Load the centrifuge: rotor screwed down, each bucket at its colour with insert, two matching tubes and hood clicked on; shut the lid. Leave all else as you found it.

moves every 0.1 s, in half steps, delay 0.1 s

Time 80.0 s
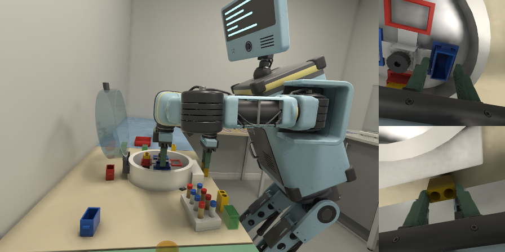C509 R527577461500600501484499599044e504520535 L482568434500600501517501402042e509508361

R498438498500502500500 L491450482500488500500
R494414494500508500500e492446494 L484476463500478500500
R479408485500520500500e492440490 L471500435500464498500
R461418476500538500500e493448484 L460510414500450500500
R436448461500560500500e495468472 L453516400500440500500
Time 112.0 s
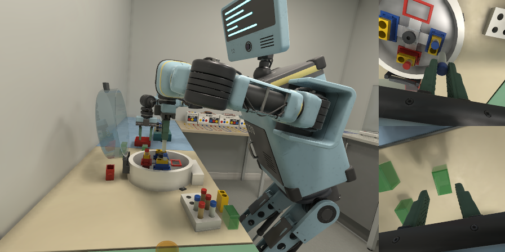C509 R445571517499600500598501518045e511511557 L480544432501600501521501402017e509495360

L487538513500510500500
L496536502
L500520500
L500508500
L500500500
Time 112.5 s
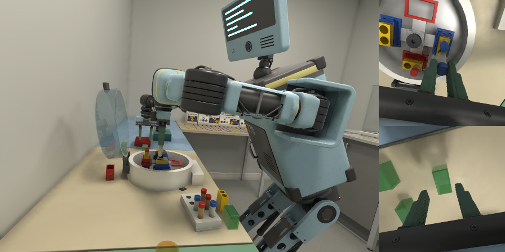C509 R445571517499600500598501518045e511511557 L478551433501600501517501401017e508498362

hold
L500502500
L500510498502500500500
L500520496
L500526496
L500530500
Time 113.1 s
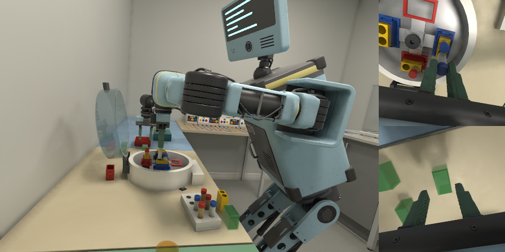C509 R445571517499600500598501518045e511511557 L478555433501600502517501401017e508501361

L500536500
L500540500e500514500
L500536500
L500526500
L500518500
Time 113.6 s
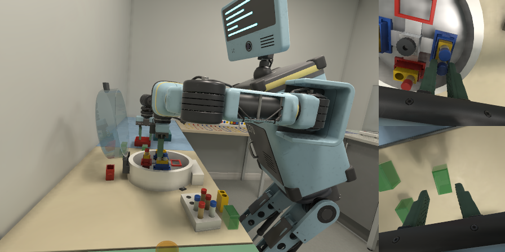C509 R445571517499600500598501518045e511511557 L478564433501600502517501401017e508505361

L500510500
hold
hold
hold
hold
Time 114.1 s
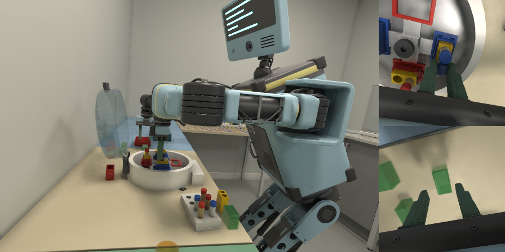C509 R445571517499600500598501518045e511511557 L478565433501600502517502401017e508505361

hold
hold
hold
hold
hold
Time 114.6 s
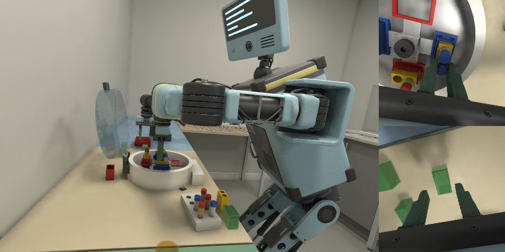C509 R445571517499600500598501518045e511511557 L478565433501600502517502401017e508505361

hold
hold
R500502500
R500512500
R500526500500502500500
R500540500
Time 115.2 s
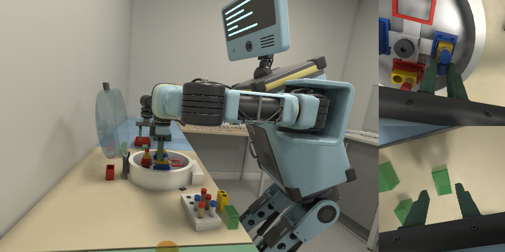C509 R445574517499600500598501518045e511513557 L478565433501600502517502401017e508505361

R498550500
R498550500
R500540500
R500524500
R500512500500500500479 L500504500500500500508
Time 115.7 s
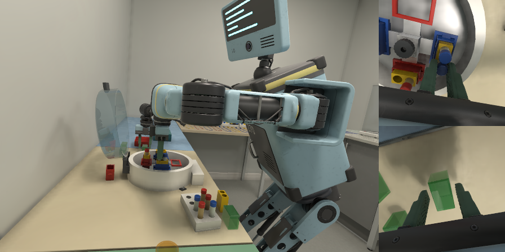C509 R445585517499600500598501518045e511518556 L478565433501600502517501401017e508505361

hold
hold
hold
L500498500
R500498500500500500493 L500484500
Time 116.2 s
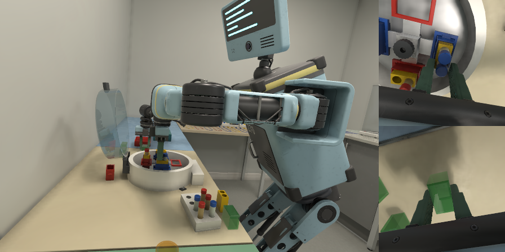C509 R445585517499600500598501518029e511518556 L478565433501600502517501401025e508505361

R500496500500500500504 L500464500
R500482498 L502442500
R504466494500498500500 L504434496500502500507
R517446479500488500500 L515456477500508500500
R532430464500476500500 L530490457500514500500e522490453
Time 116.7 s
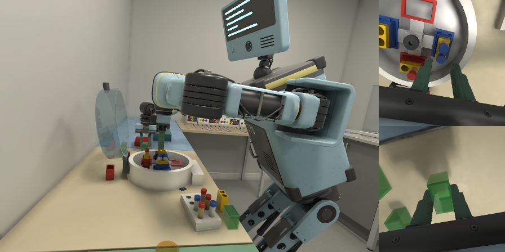C509 R446580516499600500598501519029e511516556 L479553432500600502515502401032e509500360

R544416450500468500500 L549516432500524500500e537502426
R549408440500464498500 L564528411500532500500e552512410
R551412430500458498500 L571534401500536500500e567518399
R550420418500452498500 L571532399500536500500
R548446404500448498500 L571534399498536500500
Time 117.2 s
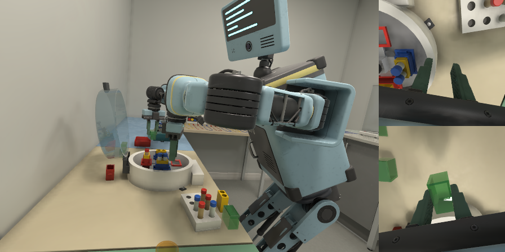C509 R458557501499600500586501551029e511506558 L494558411500600502489502401032e520501340

R543466392500444500500 L571534399498536500500
R539484384500440500500 L568532403498534498500
R537494380500440498500 L562528413500532498500
R534502378500440498500 L545522436500524500500
R535502380500440500500e480492409 L528514461498514500500
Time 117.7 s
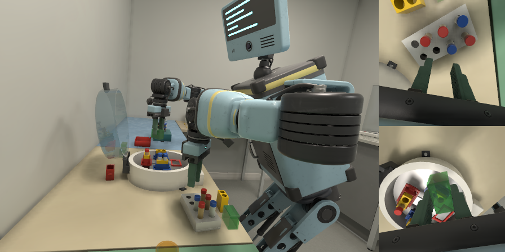C509 R470551467500600500542499591029e503503537 L513567384500600501457501410032e550506316

R535502380500440500500 L513506483498506498500
R533500382500442500500
R531502390500446500500 L500500498500500500500
R528500405498452500500
R521500433498466500500
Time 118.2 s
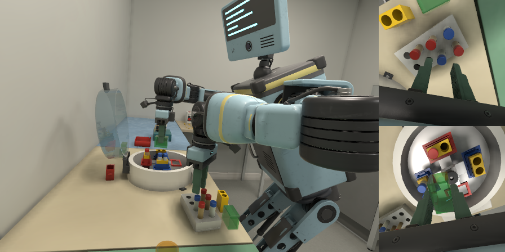C509 R479551437500600501492499600029e501502511 L515568382500600501455501411032e553506315

R512500459498480500500
R503500482500490500500 L498500502
hold
R500500500
hold
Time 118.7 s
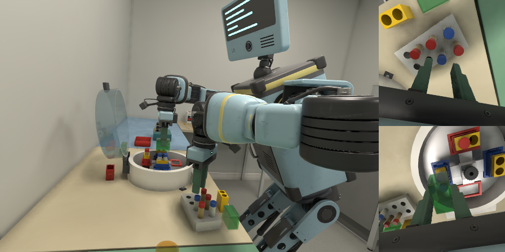C509 R481551432500600501482499598029e502501505 L514568382500600501455501411032e553506315

hold
R502510502
R502522502
R502530502500502500500
R500532500
R500532500
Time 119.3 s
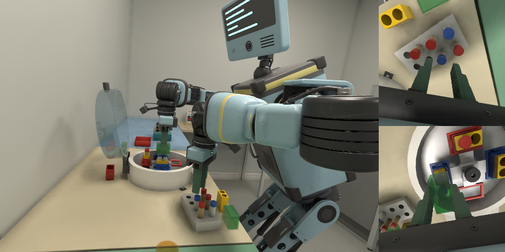C509 R481557432500600501483499598029e502505506 L514568382500600501455501411032e553506315

R500530500
R500526500
R500522500
R500520500
R500522500
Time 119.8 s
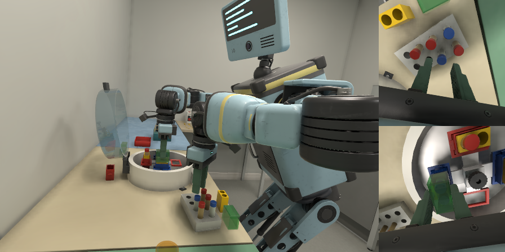C509 R481563432500600501483499598029e502508506 L514568382500600501455501411032e553506315

R500522500
R500528500
R500532500
R500534500
hold
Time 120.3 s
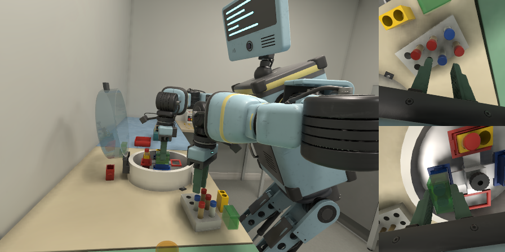C509 R481565432500600501483499598030e502509506 L515568382500600501455500411032e553506315

R500530502
R500518502
R500506500
R500496500
R500486500
